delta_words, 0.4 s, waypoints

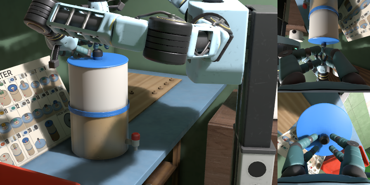R -126 281 1345, 0 100 0, 48 0 -88, 29, tips 19 -22 131, 19 23 131, -19 22 131, -19 -22 131. L -173 268 1170, 21 57 79, -97 0 26, 0, tips 1 -1 133, 19 -13 105, -19 -13 106, -19 13 106. Base. Camera 640, 0 31 95, 100 -1 0

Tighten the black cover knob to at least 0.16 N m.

R right 41 up 22 away 73 tipaway 0 open 13t500493500i500507500m500508500r500492500 L right 0 open 1t500500500i500500500m500500500r500500500 B500500500
